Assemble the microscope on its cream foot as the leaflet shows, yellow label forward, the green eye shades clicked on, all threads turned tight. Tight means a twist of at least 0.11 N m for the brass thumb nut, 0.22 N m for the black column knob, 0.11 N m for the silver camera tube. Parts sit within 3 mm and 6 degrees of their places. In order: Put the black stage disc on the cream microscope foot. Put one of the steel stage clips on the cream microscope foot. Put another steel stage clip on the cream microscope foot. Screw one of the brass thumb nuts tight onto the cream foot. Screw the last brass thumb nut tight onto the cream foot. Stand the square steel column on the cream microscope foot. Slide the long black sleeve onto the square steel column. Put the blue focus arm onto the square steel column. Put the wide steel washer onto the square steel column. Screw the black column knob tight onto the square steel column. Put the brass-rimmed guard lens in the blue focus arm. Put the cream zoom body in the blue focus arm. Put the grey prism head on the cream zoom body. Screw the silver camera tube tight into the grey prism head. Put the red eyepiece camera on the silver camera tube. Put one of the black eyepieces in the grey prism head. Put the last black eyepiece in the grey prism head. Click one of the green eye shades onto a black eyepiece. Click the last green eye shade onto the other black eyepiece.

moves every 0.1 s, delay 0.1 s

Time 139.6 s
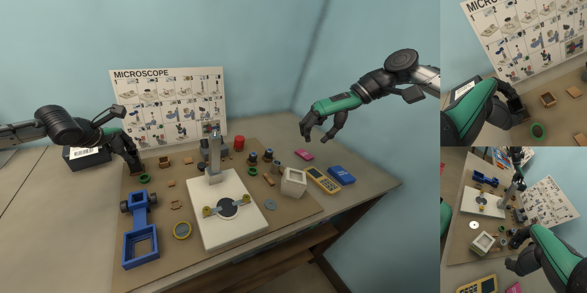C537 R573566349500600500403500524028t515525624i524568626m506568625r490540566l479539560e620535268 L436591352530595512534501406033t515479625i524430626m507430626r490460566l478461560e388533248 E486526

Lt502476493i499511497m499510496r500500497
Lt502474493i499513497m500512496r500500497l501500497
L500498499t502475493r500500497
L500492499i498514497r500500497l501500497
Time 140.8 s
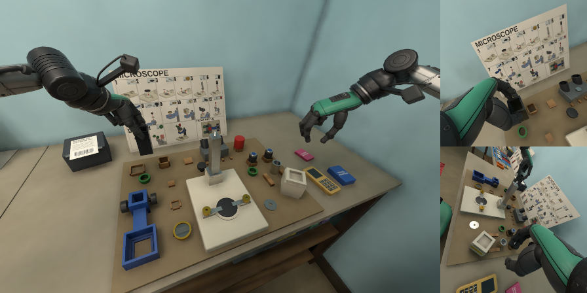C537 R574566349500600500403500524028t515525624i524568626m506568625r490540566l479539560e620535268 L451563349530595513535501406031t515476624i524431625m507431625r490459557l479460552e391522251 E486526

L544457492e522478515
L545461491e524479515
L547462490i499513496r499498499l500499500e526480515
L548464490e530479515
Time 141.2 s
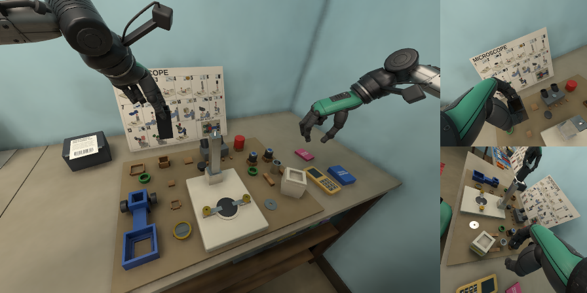C538 R574566349500600500403500524028t515525624i524568626m506568625r490540566l479539560e620535268 L470547346530595513535502406031t515476624i523431626m506431625r490458556l478459551e400513256 E486526

L550466490e532480514
L552473490e535482514
L552482490e536485513
L542501491
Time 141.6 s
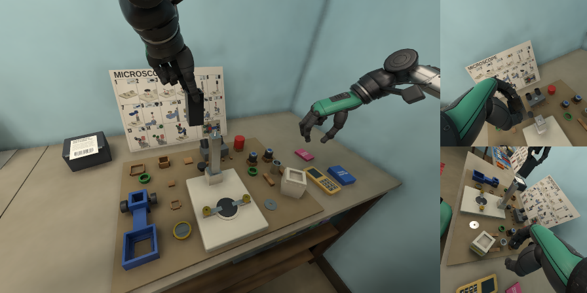C537 R573566349500600500403500524028t515525624i524568626m506568625r490540566l479539560e620535268 L491534342529595513535502406031t515476624i524431625m506431625r490457556l478458551e413505262 E486526

L528518493
L513522496
L504518498500500499500
L500509499
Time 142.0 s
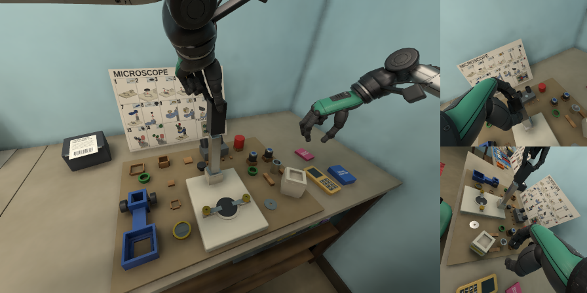C538 R574566349500600500403500524028t515525624i524568626m506568625r490540566l479539560e620535267 L501540339529595513535502406031t515476624i524431625m506431625r490457556l478458551e421503265 E486526

hold
hold
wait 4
L500500499500499500500
L499502500501497500500
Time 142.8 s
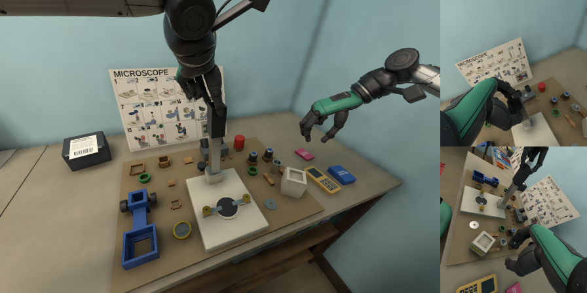C538 R574566349500600500403500524028t515525624i524568626m506568625r490540566l479539560e620535267 L501542340530594513535502406031t515476624i524431625m506431625r490457556l478458551e421505266 E486526

L499504500501497500500
L499504499
L500504499t503474492
L500504499
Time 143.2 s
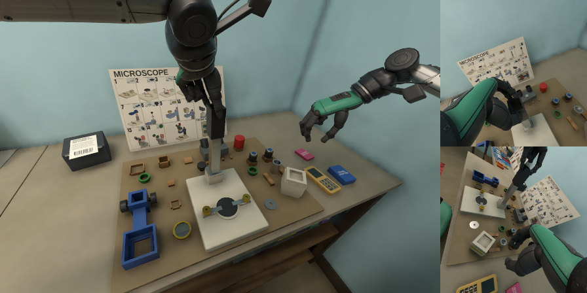C538 R574566349500600500403500524028t515525624i524568626m506568625r490540566l479539560e620535267 L501543340530594515538502408031t515476624i524431625m506431625r490457556l478458551e421505266 E486526

hold
hold
hold
L500507499
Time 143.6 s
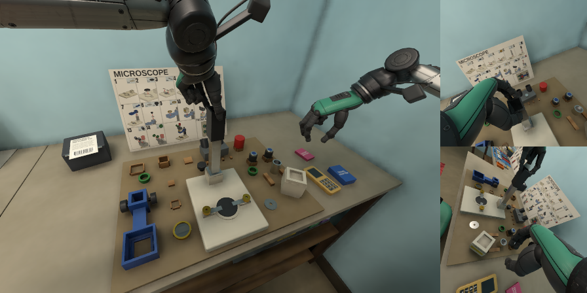C538 R574566349500600500403500524028t515525624i524568626m506568625r490540566l479539560e620535267 L501545340530594515538502408031t515476624i524431625m506431625r490457556l478458551e421505266 E486526

L500517499
L500528499e499508504
L500534499e499508504
L500537498
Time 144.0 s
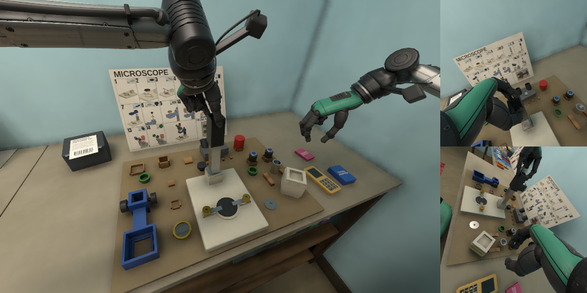C538 R574566349500600500403500524028t515525624i524568626m506568625r490540566l479539560e620535268 L501549340530594515538502408031t515476624i524431625m506431625r490457556l478458551e420507267 E486526

L500538498
L500538499
L500535499
L500526499
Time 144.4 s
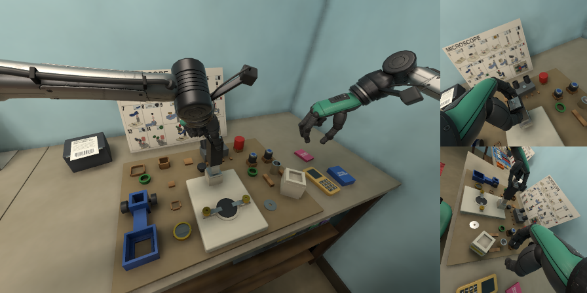C537 R573567349500600500403500524028t515525624i524568626m506568625r490540566l479539560e620535268 L501568340530594515538502407031t515476624i524431625m506431625r490457556l478458551e420514270 E486526

L500516499e503504503
L500507498e503499501
Le502500501
hold
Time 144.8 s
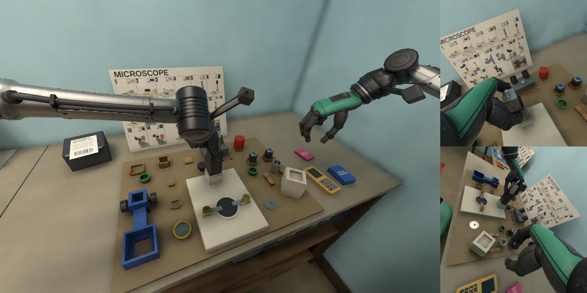C538 R574566349500600500403500524028t515525624i524568626m506568625r490540566l479539560e620535268 L501575340530594515538502407031t515477624i524431625m506431625r490457556l478458551e420516271 E486526

hold
L500500499
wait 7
Lt503475493m500510497
Lt501488498i499506499m500505499
Lt499500500i500499500m499500500
Lt500501500m500499500
L500500499t500501500i500499500m500498500
Lt500501500i500498500m500498500
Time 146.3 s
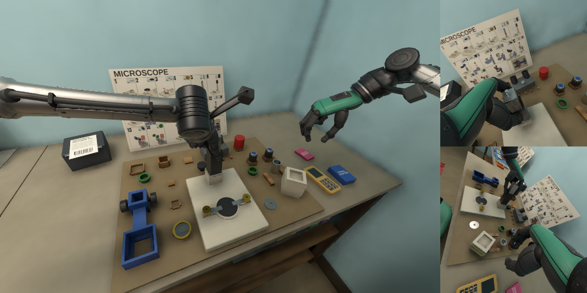C538 R574566349500600500403500524028t515525624i524568626m506568625r490540566l479539560e620535267 L501575340530594515538502408034t515479625i524430625m506429625r490457556l478458551e420516271 E486526

Lt500503500i500497500m500497500
Lt500505500i500495500m500495500r500501502l500500502
Lt500504500r500502506l501502505
Lt500501500r500501504l501503505
Lr500502506l501502504
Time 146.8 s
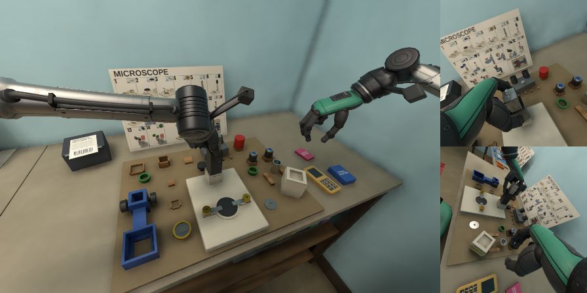C538 R574566349500600500403500524028t515525624i524568626m506568625r490540566l479539560e620535267 L501575340530594515538502407044t515483625i524425625m506424626r490458558l478459553e420516271 E486526

Ll500500503
Ll500500502
L500499499r500500502l500500502
hold
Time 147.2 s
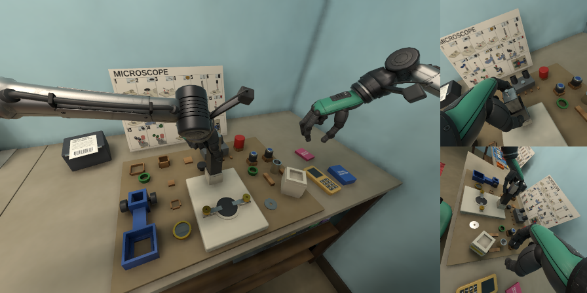C538 R574566349500600500403500524028t515525624i524568626m506568625r490540566l479539560e620535267 L501575340530594515538502407044t515483625i524424625m506424626r490460564l478461558e420516271 E486526

L498494498l501500501
L496487497m500501500r500500501
L496479496501502501500
L496472496501506503500
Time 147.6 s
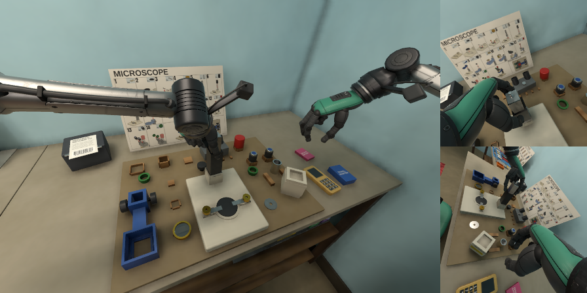C538 R574566349500600500403500524028t515525624i524568626m506568625r490540566l479539560e620535267 L500571339530594515538502407044t515483625i524424625m506424626r490460566l479461559e419515270 E486526

L497467495501511505500e493485490
L496463494502515507500
L491461489503520508500
L483460483502525510500
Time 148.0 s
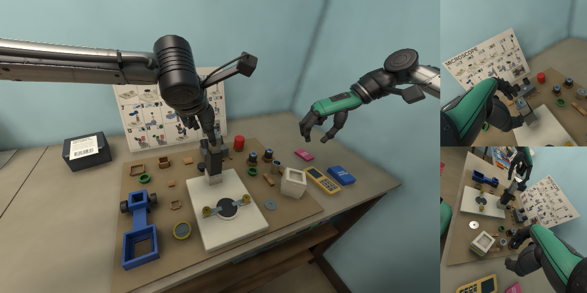C537 R573567349500600500403500524028t515525624i524568626m506568625r490540566l479539560e620535268 L498558337524596512521507402044t515483625i524424625m506425625r490460566l479461559e416509266 E486526

L473470475502529511500
L462491468502532511500
L458515465502533510500e453522466
L458532466501533509500e457527465
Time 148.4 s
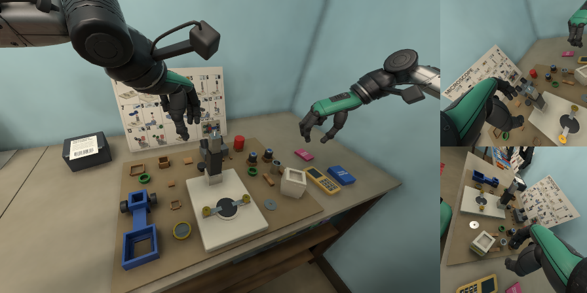C537 R573567349500600500403500524028t515525624i524568626m506568625r490540566l479539560e620535268 L485550327512599507477510403044t515483625i524424625m506425625r490460566l479461559e402510256 E486526

L462543468500533508500
L465548470499533507500
L467552472499533506500
L469554474499532505500
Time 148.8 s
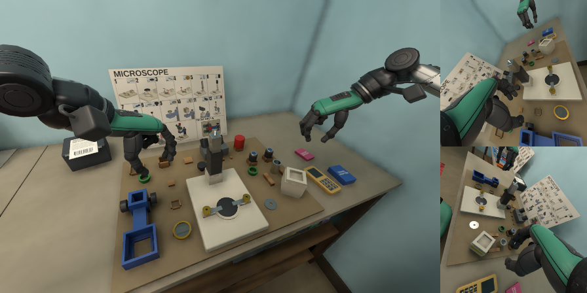C538 R574566349500600500403500524028t515525624i524568626m506568625r490540566l479539560e620535268 L469567314503600503434505425044t515483625i524424625m506425625r490460566l479461559e386522242 E486526

L473553477499531504500
L477550481499528503500e494522490
L484540487499521502500e498514497
L491528492499512501500
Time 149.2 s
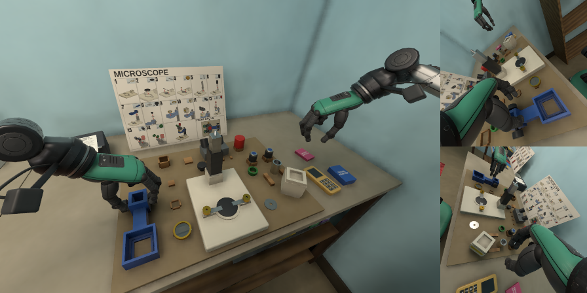C538 R574566349500600500403500524028t515525624i524568626m506568625r490540566l479539560e621535268 L458588305500600501409500459044t515483625i524424625m506425625r490460566l479461559e380534234 E486526

L497516496
hold
L500501499
hold
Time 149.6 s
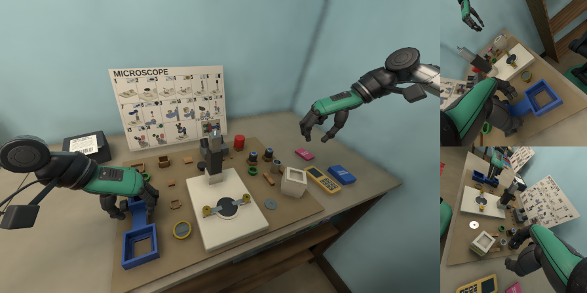C538 R574566349500600500403500524028t515525624i524568626m506568625r490540566l479539560e620535267 L456594304499600501406499466044t515483625i524424625m506425625r490460566l479461559e380537233 E486526

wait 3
L500504499
L501508499500501500500
L501514499
L501517500501501500500t500497500i500503500m500503500
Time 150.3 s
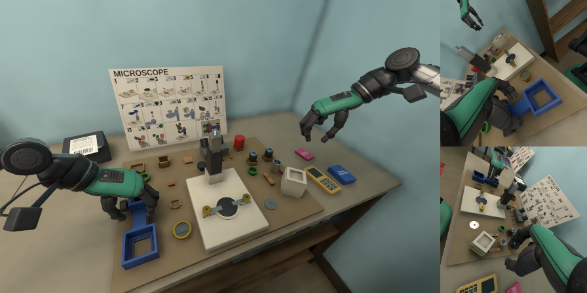C538 R574566349500600500403500524028t515525624i524568626m506568625r490540566l479539560e620535268 L456596304499600500406499466044t515483625i524424625m506425625r490460566l479461559e380538233 E486526

L500515500t500494500i500505500m500505500
L500510499i500505500m500505500
L500505499t500495500i500505500m500505500
Lt500495500i500505500m500505500
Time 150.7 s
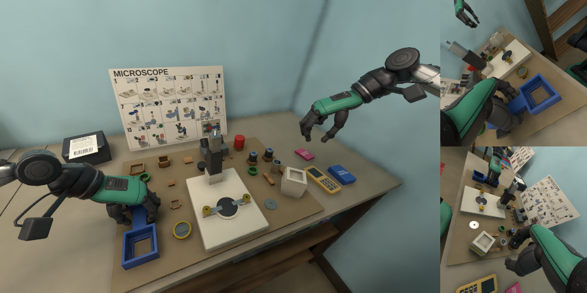C538 R574566349500600500403500524028t515525624i524568626m506568625r490540566l479539560e620535267 L457602304499600501406500467034t515478625i524429625m506429625r490460566l479461559e380540234 E486526

L500500499500500501500t500495500i500506500m500503500
Lt499495500i500501500m500500499
Lt500494499i499504499m500504499
Lt501482494i499510497m499510496r500500497l500500498
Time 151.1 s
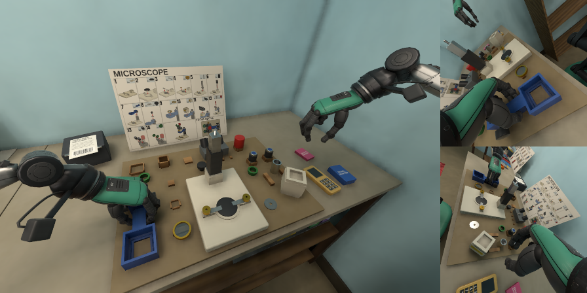C538 R574566349500600500403500524028t515525624i524568626m506568625r490540566l479539560e620535267 L457602304498600501406499467028t515474625i524431626m506431625r490460566l479461559e380540234 E486526

L500500499t503472489i498516495m499516494
L500499499t503469487i498518494m499517493r500500497l501500497
L500492499r500500497
L501483499l501499498
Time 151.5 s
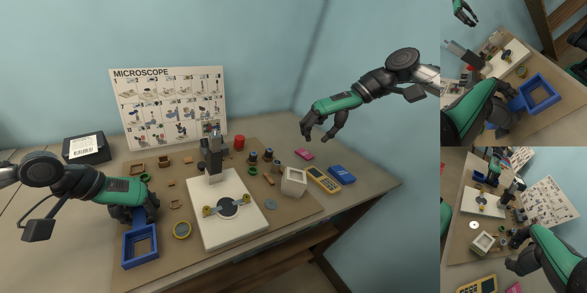C538 R574566349500600500403500524028t515525624i524568626m506568625r490540566l479539560e620535267 L456602304498600501406499467024t515472624i524433625m506433625r490460563l479461557e380540234 E486526

L504468501r500500497l500500498e501488502
L507455502l500500498e502484504
L512445505r500499497l500500498e505481510
L518442508e509479517
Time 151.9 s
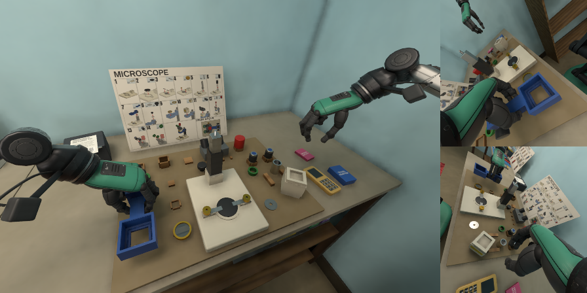C538 R574566349500600500403500524028t515525624i524568626m506568625r490540566l479539560e621535267 L458588305498600501406499467024t515472624i524433625m506433625r490460560l479460554e380536235 E486526

L525443513r500499498l500499498e514479525
L531447516500499500500e519479530
L537453517e524478533
L542456518r500499499l500499499e529477534
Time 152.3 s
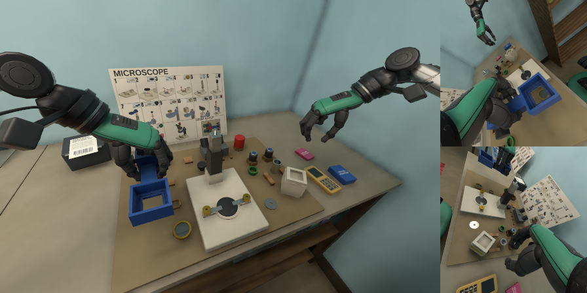C538 R574566349500600500403500524028t515525624i524568626m506568625r490540566l479539560e621535267 L467568310498600501406498467024t515472624i524433625m506433625r490459558l478459552e386527244 E486526

L546462519e534479535
L548466521e539480535
L551473522r500499499e543484533
L551478523e545486529
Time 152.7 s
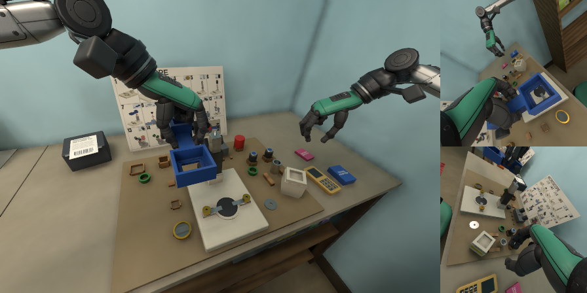C538 R574566349500600500403500524028t515525624i524568626m506568625r490540566l479539560e620535268 L489551319497600501406498466024t515472624i524433625m506433625r490458557l478458551e400518258 E486526

L545494519e539493523
L535508515e530502518
L518516509e515506511
L505515503501499499500e503507504
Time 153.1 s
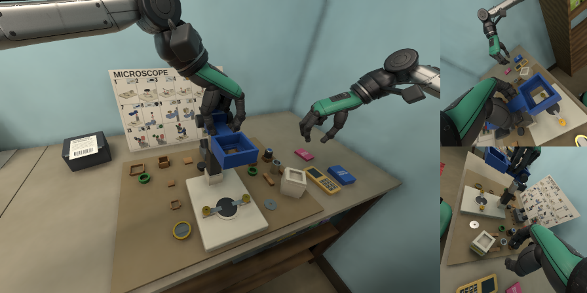C538 R573566349500600500403500524028t515525624i524568626m506568625r490540566l479539560e620535267 L506550327497600501406497466024t515472624i524433625m506433625r490457556l478458551e417514269 E486526

L499509499e497504500
hold
L499499498
hold
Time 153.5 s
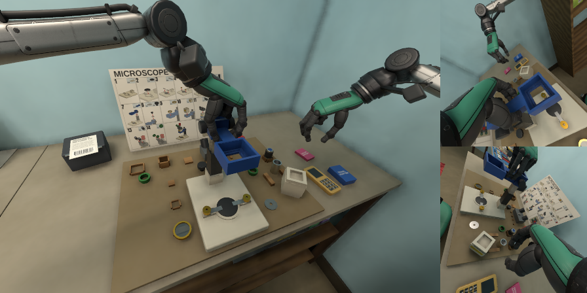C538 R574566349500600500403500524028t515525624i524568626m506568625r490540566l479539560e621535267 L507554327498600501406498465024t515472624i524433625m506433625r490457556l478458551e418516270 E486526

hold
hold
hold
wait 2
L499500499501500500500
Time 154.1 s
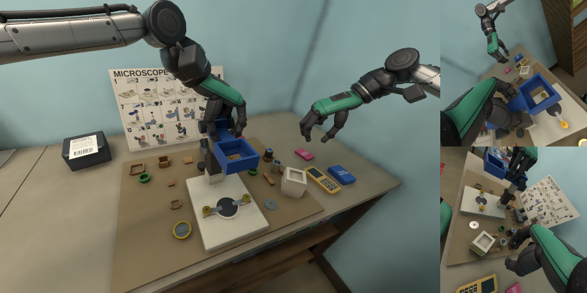C538 R574566349500600500403500524028t515525624i524568626m506568625r490540566l479539560e620535267 L506554328498600501406498465024t515472624i524433625m506433625r490457556l478458551e418516270 E486526

L498502500502500501500
L499503500502500501500
L500503499
L500503498
